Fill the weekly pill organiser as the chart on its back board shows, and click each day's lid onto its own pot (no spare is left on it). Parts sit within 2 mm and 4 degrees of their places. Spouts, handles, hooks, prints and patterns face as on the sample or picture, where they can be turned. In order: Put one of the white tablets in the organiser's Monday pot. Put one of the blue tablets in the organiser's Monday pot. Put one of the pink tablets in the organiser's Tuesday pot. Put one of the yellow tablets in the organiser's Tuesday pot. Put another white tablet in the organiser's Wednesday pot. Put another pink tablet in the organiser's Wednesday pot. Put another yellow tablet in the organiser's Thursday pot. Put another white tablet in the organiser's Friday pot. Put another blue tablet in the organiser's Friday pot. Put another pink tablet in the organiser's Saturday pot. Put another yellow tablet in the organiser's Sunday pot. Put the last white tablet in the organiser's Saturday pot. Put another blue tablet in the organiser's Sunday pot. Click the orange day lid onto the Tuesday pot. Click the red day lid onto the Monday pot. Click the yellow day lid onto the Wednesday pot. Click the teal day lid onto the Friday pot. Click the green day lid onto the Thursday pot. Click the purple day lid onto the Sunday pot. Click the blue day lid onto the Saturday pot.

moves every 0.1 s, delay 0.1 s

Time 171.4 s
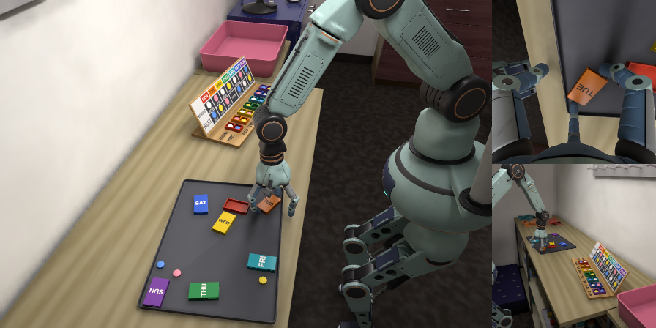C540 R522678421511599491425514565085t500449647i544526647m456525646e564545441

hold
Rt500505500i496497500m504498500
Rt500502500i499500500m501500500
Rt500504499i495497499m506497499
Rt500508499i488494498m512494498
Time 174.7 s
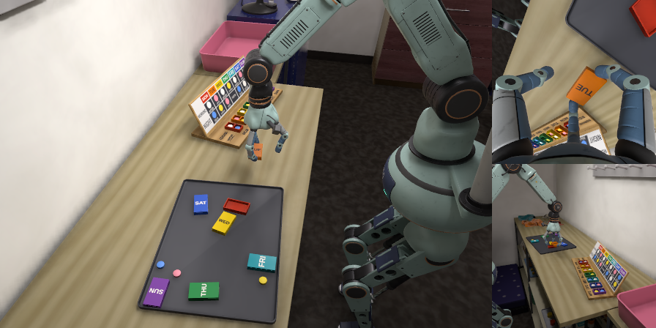C540 R514658461508600498400508504071t500457645i539522646m461521646e573537458

R492498538501482501500m511499499
R492499538501482501500
R492500538501482501500i488498498m512499498
R492501539502481500500
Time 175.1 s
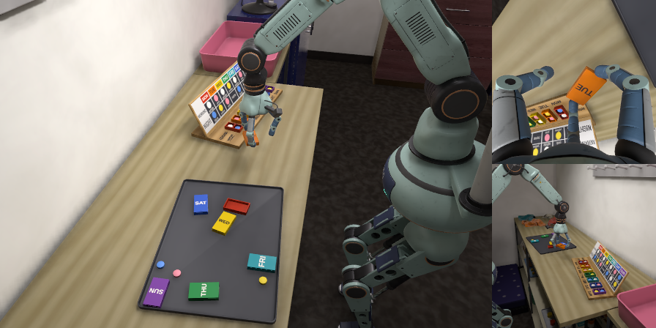C540 R511658478507600500403507477071t500457645i539521646m461521646e571539464

R492501539502481500500
R493501538501482500500
R493502538501482501500i487498498m513499497
R492503538501482501500
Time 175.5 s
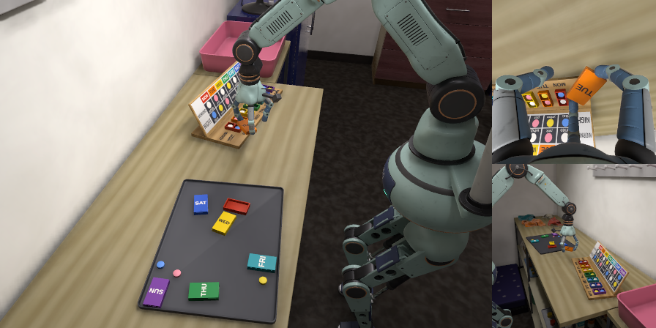C540 R508658495507600503413508451071t500457645i539522646m461521646e569543471

R492504538502482500500
R492505537502482499500
R492506538502481500500i486498498m513499498
R492508537502482500500
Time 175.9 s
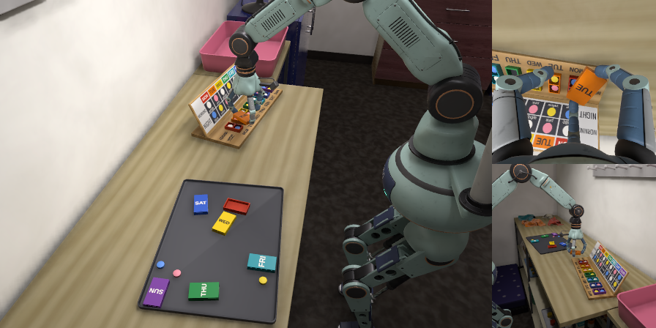C540 R504660512506600506430509429071t500457645i539522646m462521645e566548478

R493510534501484499500i486498497
R494511530501486499500m514499498
R495513523501489500500
R496513516501492500500i485498497
